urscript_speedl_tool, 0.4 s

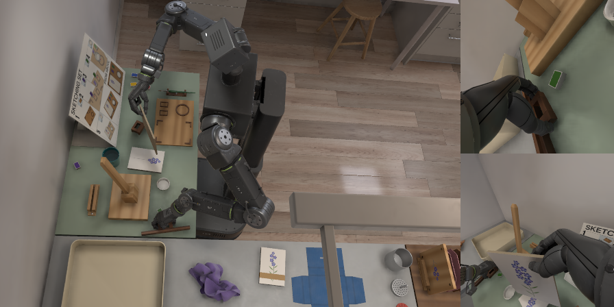R -143 1381 844, 34 67 -66, -91 5 -41, 1, tips 12 31 104, 19 45 105, 5 44 105, -8 36 47, -18 35 43. L -34 1697 502, 4 96 -29, 99 1 17, 55, tips 13 -4 104, 20 -72 105, 5 -72 105, -9 -36 47, -18 -36 43. Base. Camera 1712, 13 89 44, 99 -14 0

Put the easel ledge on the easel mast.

speedl(in_tool([0.000, 0.000, 0.000, 0.00, 0.00, 0.00]), a=5) # right
rq_move(255) # right
set_thumb([0.000, 0.000, 0.000]) # right
set_index([0.000, 0.000, 0.000]) # right
set_middle([0.000, 0.000, 0.000]) # right
set_ring([0.000, 0.000, 0.000]) # right
set_little([0.000, 0.000, 0.000]) # right
speedl(in_tool([0.000, 0.000, 0.000, 0.00, 0.00, 0.00]), a=5) # left
rq_move(56) # left
set_thumb([-0.003, 0.061, 0.004]) # left
set_index([0.004, -0.036, 0.000]) # left
set_middle([0.001, -0.032, 0.003]) # left
set_ring([0.000, 0.000, 0.000]) # left
set_little([0.000, 0.000, 0.000]) # left
set_base([0.000, 0.000, 0.000])
